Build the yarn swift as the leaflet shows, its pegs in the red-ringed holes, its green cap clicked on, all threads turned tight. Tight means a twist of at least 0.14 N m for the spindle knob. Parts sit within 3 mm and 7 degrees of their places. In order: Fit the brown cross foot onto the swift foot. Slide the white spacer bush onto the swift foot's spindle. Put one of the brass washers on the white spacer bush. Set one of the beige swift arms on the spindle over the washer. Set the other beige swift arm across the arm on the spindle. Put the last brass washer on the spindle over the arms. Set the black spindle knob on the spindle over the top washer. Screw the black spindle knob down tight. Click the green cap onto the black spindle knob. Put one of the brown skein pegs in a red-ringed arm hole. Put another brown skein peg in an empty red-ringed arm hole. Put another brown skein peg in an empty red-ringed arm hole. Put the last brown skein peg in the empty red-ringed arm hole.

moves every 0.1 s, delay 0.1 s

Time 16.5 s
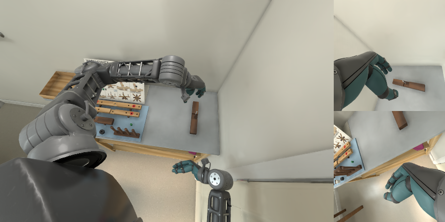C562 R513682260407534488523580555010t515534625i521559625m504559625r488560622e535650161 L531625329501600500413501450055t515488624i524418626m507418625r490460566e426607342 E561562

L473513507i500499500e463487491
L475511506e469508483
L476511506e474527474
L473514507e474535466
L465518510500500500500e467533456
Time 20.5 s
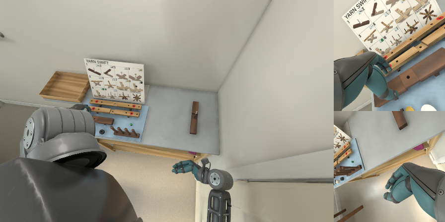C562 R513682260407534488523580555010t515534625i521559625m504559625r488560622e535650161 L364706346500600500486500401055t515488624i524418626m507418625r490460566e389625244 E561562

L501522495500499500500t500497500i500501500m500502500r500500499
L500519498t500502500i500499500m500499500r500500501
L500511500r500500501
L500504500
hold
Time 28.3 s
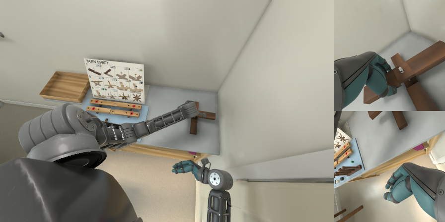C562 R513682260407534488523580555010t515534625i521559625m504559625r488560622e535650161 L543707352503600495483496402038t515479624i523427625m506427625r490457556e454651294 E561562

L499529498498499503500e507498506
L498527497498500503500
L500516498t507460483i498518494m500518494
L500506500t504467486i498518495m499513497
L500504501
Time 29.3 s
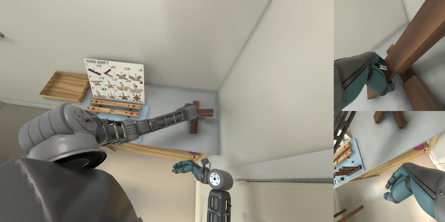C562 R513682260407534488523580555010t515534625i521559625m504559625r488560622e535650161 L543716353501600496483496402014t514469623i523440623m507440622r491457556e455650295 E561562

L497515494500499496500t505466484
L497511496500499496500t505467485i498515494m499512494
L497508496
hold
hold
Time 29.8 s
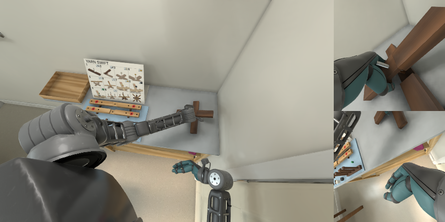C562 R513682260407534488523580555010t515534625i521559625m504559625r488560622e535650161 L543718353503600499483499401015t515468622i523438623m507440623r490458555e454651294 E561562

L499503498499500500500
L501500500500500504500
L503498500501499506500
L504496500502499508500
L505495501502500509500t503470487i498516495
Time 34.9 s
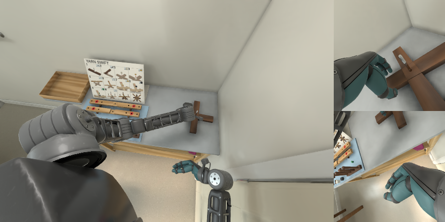C562 R513682260407534488523580555010t515534625i521559625m504559625r488560622e535650161 L534710353500600500481500402045t515483624i524423625m506422625r490459566e440650298 E561562

L443497500500506500500t500489499i500506500m500507499r500500498
L444496499500506500500t499505500i501498500m500498500r500500501
L444497499499506500500i500497500
L443497500499506500500t500507501m500496501
L443496500500506501500
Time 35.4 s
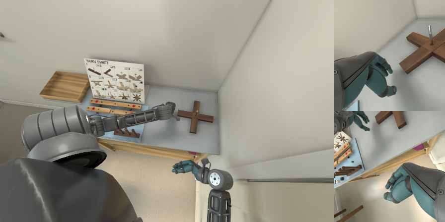C562 R513682260407534488523580555010t515534625i521559625m504559625r488560622e535650161 L507708353500600500471500404040t515480624i524425625m506425625r490460566e414643299 E561562

L444496499500506501500e450464500
L444497499500506500500e453461499
L443497500499506500500
L443497499499506500500
L444497497500506500500
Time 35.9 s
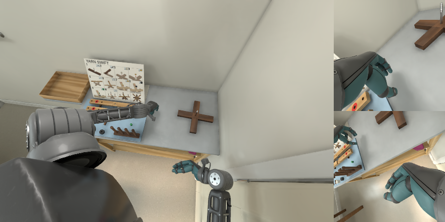C562 R513682260407534488523580555010t515534625i521559625m504559625r488560622e535650161 L474706352500600500459500409044t515482625i523424625m506424626r490460566e384619297 E561562

L444498494500506500500
L448498491500505500500
L453499490500505500500e482481466
L457500489500505500500e489500444
L459501488500504500500e497511432
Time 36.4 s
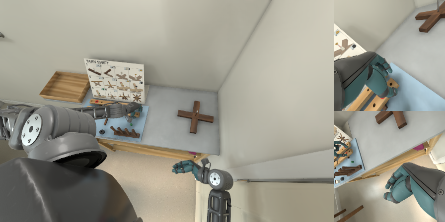C562 R513682260407534488522580555010t515534625i521559625m504559625r488560622e535650161 L447705349500600500449500414044t515482625i523424625m506424626r490460566e372606280 E561562

L459501487501504500500e504512435
L459500486501505500500e508509442
L458500485500505501500e510506450
L456501484500506501500e511504457
L452501483500506500500e512503463
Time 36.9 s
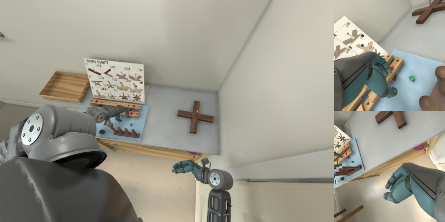C562 R513682260407534488522580555010t515534625i521559625m504559625r488560622e535650161 L424705341500600500442500418044t515482625i523424625m506424626r490460566e376610251 E561562

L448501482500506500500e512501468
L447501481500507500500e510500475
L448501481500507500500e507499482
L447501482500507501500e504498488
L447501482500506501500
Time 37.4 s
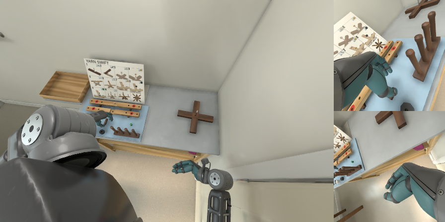C562 R513682260407534488523580555010t515534625i521559625m504559625r488560622e535650161 L397705331501600501433501425044t515482625i523424625m506424626r490460566e381610239 E561562

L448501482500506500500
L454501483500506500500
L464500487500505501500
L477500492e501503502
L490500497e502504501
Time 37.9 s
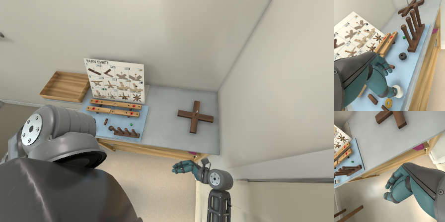C562 R513682260407534488523580555010t515534625i521559625m504559625r488560622e535650161 L373705323500600501426501432044t515482625i523424625m506424626r490460566e381611238 E561562

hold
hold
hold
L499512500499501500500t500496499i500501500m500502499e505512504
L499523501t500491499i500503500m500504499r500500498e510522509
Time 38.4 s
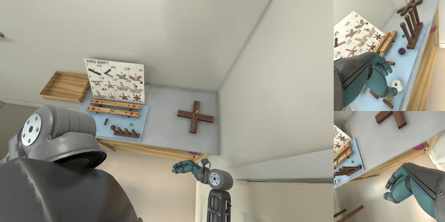C562 R513682260407534488522580555010t515534625i521559625m504559625r488560622e535650161 L371707322500600500426500433043t515482624i523424625m506424625r490460566e382613239 E561562

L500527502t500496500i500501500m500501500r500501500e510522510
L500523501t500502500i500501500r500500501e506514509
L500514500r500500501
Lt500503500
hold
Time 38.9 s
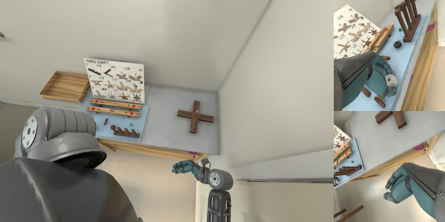C562 R513682260407534488523580555010t515534625i521559625m504559625r488560622e535650161 L372716323500600500426500433040t515480624i523426625m506425625r490460566e385620243 E561562

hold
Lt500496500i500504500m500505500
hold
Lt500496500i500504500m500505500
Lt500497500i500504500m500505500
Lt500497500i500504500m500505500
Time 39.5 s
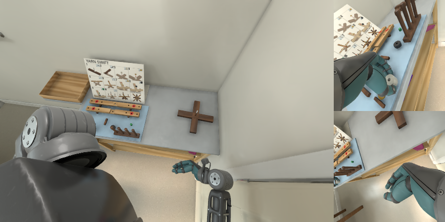C562 R513682260407534488523580555010t515534625i521559625m504559625r488560622e535650161 L372716323500600500426500433030t515476624i523431625m506432625r490460566e385620243 E561562

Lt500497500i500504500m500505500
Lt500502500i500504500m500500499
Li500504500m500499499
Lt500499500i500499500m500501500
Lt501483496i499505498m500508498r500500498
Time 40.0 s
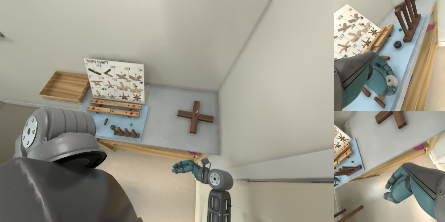C562 R513682260407534488523580555010t515534625i521559625m504559625r488560622e535650161 L372716323500600500426500433028t515478624i524436625m506433625r490460566e385620243 E561562

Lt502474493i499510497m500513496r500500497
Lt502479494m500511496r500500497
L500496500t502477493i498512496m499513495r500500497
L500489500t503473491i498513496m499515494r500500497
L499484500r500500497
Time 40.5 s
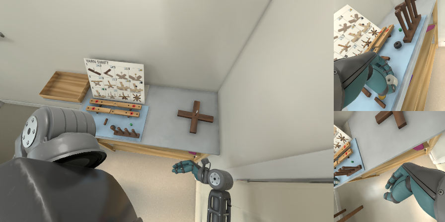C562 R513682260407534488523580555010t515534625i521559625m504559625r488560622e535650161 L372715323500600500426500433023t515474624i524437625m506435625r490460562e385620242 E561562

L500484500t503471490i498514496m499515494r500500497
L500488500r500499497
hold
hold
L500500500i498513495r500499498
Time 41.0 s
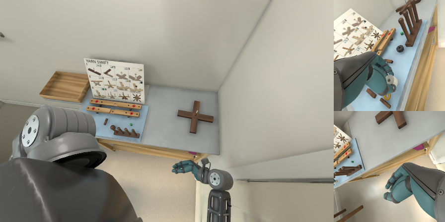C562 R513682260407534488523580555010t515534625i521559625m504559625r488560622e535650161 L372709323500600500426500433022t515474624i524437625m506435625r490459558e384616240 E561562

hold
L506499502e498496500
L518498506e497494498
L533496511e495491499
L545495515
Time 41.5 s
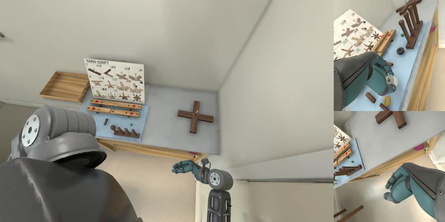C562 R513682260407534488523580555010t515534625i521559625m504559625r488560622e535650161 L379709325500600500426500433022t515474624i524437625m506435625r490458556e383614240 E561562

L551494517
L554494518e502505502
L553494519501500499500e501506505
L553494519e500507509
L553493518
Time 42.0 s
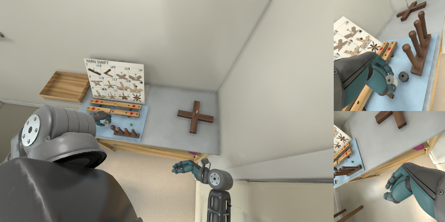C562 R513682260407534488523580555010t515534625i521559625m504559625r488560622e535650161 L404706334500600500426500433022t515474624i524437625m506435625r490458556e382615241 E561562

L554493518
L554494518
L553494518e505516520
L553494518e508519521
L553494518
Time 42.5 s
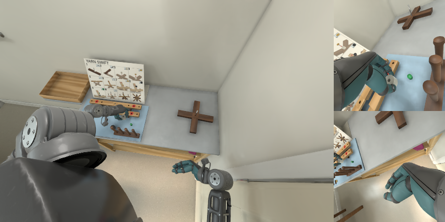C562 R513682260407534488523580555010t515534625i521559625m504559625r488560622e535650161 L435703344500600500426500433022t515474624i524437625m506435625r490458556e384623252 E561562

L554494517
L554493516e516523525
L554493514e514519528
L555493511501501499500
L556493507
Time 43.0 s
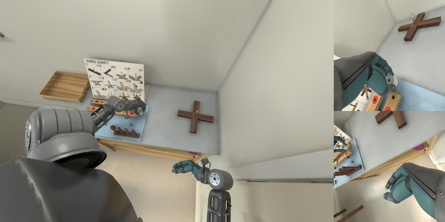C562 R513682260407534488523580555010t515534625i521559625m504559625r488560622e535650161 L464699352500600501426501433022t515474624i524437625m506435625r490458556e394636264 E561562

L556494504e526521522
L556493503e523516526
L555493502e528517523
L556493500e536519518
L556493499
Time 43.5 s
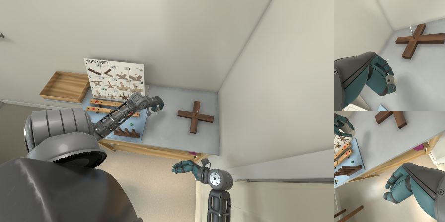C562 R513682260407534488523580555010t515534625i521559625m504559625r488560622e535650161 L490696354501600501426501433022t515474624i524437625m506435625r490458556e405644274 E561562

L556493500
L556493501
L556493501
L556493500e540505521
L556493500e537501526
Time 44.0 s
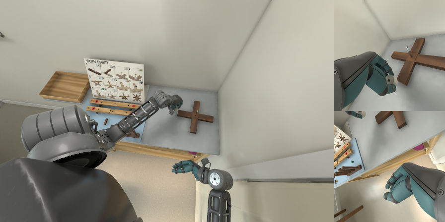C562 R513682260407534488523580555010t515534625i521559625m504559625r488560622e535650161 L524692354501600500426501433022t515474624i524437625m506435625r490458556e432652285 E561562

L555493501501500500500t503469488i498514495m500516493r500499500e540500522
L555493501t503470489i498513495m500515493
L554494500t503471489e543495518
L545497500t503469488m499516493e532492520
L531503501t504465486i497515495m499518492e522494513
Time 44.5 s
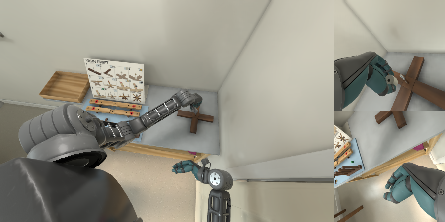C562 R513682260407534488523580555010t515534625i521559625m504559625r488560622e535650161 L550689354501600501426501433022t515473624i524437625m507435625r490457556e450651293 E561562

L517506500t505462483i497517493m498520490
L507505499t504469488i498514495m498517493
Lt503472489i498513495m499515493
Lt503472490
Li498513496
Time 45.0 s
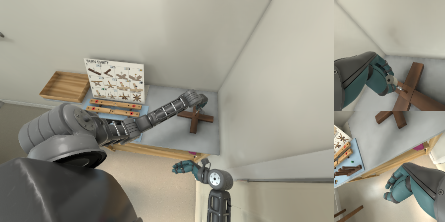C562 R513682260407534488523580555010t515534625i521559625m504559625r488560622e535650161 L556691354501600501426501433022t515473624i524437625m506435625r490457556e457650297 E561562

L498501497
L496505492501500500500
L496507491
L498507494
L500506499
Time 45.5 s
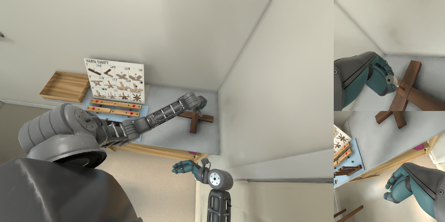C562 R513682260407534488522580555010t515534625i521559625m504559625r488560622e535650161 L555693351501600502426502433022t515473624i524437625m506435625r490457556e455650295 E561562

L500506501
L500505500
hold
hold
hold
L500512501
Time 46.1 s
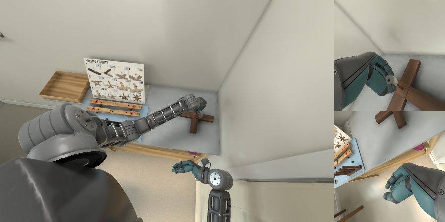C562 R513682260407534488523580555010t515534625i521559625m504559625r488560622e535650161 L555695351501600502426502433022t515473624i524437625m506435625r490457556e455651294 E561562

L500526501
L500534500e501500501
L500535500e500498504
L499529500e499497507
L499521500t504469489i497514495m500517493e500498505
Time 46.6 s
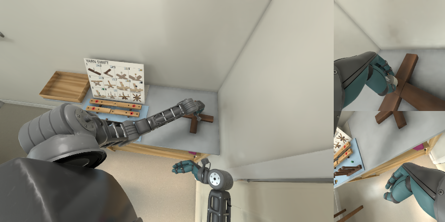C562 R513682260407534488523580555010t515534625i521559625m504559625r488560622e535650161 L555708352501600502426502433022t515473624i524437625m506435625r490457556e455650295 E561562

L500511500t504471489i497513495m500516493e500500502
hold
Lt504469488i498514495
Lt505465486i498516494m498518491
Lt504472490i498513496m499515494
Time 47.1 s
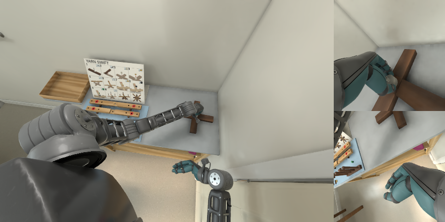C562 R513682260407534488523580555010t515534625i521559625m504559625r488560622e535650161 L555713352501600502426502433022t515473624i523437625m507435625r490457556e456650296 E561562

Lt501490498i499504499m500505498
Lt500501500i500499500m501499500
Lt500503500i500497500m500497500
Lt500505500i500495500m500495500
Lt500510500i500487500m500489500r500502504
Lt500507500i500490500r500503506
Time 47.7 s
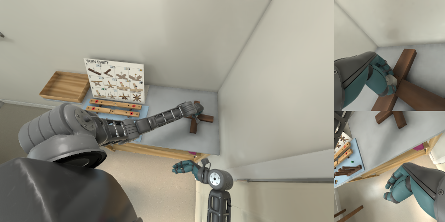C562 R513682260407534488523580555010t515534625i521559625m504559625r488560622e535650161 L555714351501600502426502433032t515478624i523432625m507430625r490457556e456650296 E561562

Lm500495500r500503507
Lt501500500r500501506
Lm499501500
L500498500
L500489500
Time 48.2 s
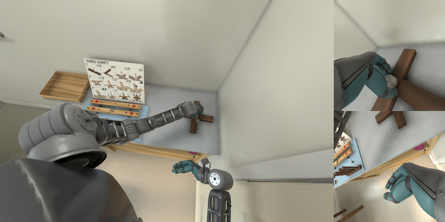C562 R513682260407534488523580555010t515534625i521559625m504559625r488560622e535650161 L555713351501600502426502433045t515483624i523424625m506424625r490460565e455650296 E561562

L500479500r500500501
L500469500
L500463500
L500466500
L500475500
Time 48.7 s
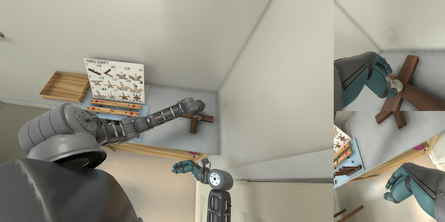C562 R513682260407534488523580555010t515534625i521559625m504559625r488560622e535650161 L555701351501600502426502433044t515483624i523424625m506424625r490460566e453650297 E561562

L500487500
hold
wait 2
Li500498500
Lt500507501i499491501m499510495
Lt500517501i496481501m499523480
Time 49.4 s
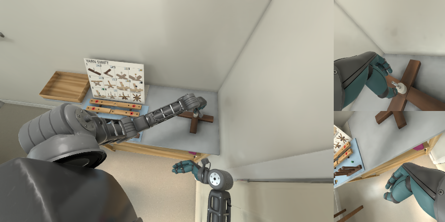C562 R513682260407534488523580555010t515534625i521559625m504559625r488560622e535650161 L555694351501600502426502433045t515483624i523423625m506424625r490460566e453650298 E561562

Lt500524499i495476499m500529462
Lt500522498i494481498m501520458
Li495490498
Lm501501489
Lm500500496
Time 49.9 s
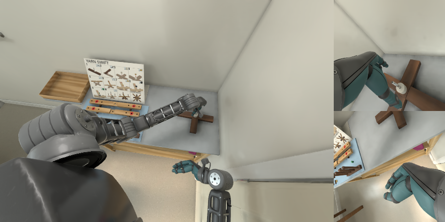C562 R513682260407534488523580555010t515534625i521559625m504559625r488560622e535650161 L555694351501600502426502433071t515512623i516395624m506456577r490460566e453650298 E561562

hold
hold
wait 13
L487500499t500495501i500504501
L472500497t500484501i500518498
L457501494t500484499i500518496
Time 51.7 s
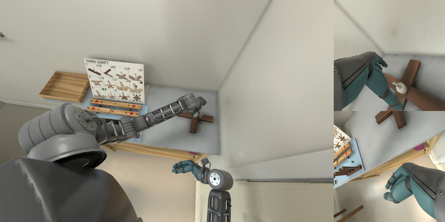C562 R513682260407534488523580555010t515534625i521559625m504559625r488560622e535650161 L553694351501600502426502433070t515511623i515396624m506456574r490460566e451650298 E561562

L449502493t500487495i500515489
L444502493t500489488i501512485
L443501493t500489485i501511489
L443501493t501489488i501509495
L444501493i501502499
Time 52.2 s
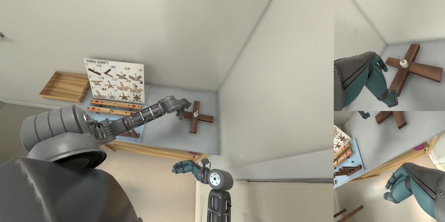C562 R513682260407534488522580555010t515534625i521559625m504559625r488560622e535650161 L527695348501600502426502433032t516487613i516424609m506456574r490460566e425649292 E561562

L444501493499500500500t500498498i500503500
L444501493t500500499i500501499
L443502493t500496499i501505498m500500499r500499499
L443502493t501496500i500501500m500501500r500499500
L444501493t500497499i500504499m500500499r500500499
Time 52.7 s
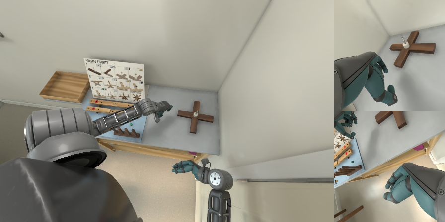C562 R513682260407534488522580555010t515534625i521559625m504559625r488560622e535650161 L494695344501600502426502433021t516479606i517430607m506456574r490460566e394635282 E561562

L444501493t500499500i499498501m500500501r500500501
L443501493
L443501493i500498501
L443502493e476465474
L444502493499499500500e484472467
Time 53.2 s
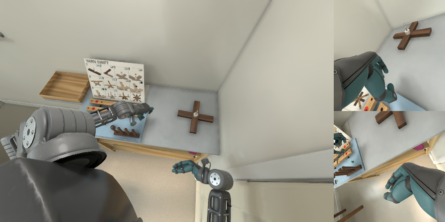C562 R513682260407534488522580555010t515534625i521559625m504559625r488560622e535650161 L466696341501600502426502433020t516477606i517429608m506456575r490459566e378618274 E561562

L444502493e493482457
L443501494e504494449
L443501494e511502448
L445502493501500501500e513503455
L445503493501499501500e513502465
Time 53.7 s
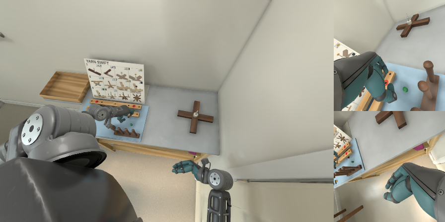C562 R513682260407534488523580555010t515534625i521559625m504559625r488560622e535650161 L436696337501600501426502433020t516477606i517429608m506456575r490459566e376610251 E561562

L444504493500498502500e511500473
L444506493500495503500e509500479
L445509494501493504500e508500483
L446512493502490505500
L446514493502488506500
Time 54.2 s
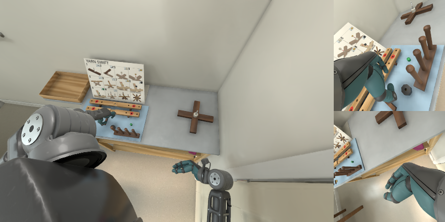C562 R513682260407534488523580555010t515534625i521559625m504559625r488560622e535650161 L406699333497600503431500428020t516477606i517429608m506456575r490459566e381610237 E561562

L446515493502487508500
L447515494502486508500e502499496
L448515494502486507500e499498499
L450514494502487507500e498499502
L459511495502489506500e498500503
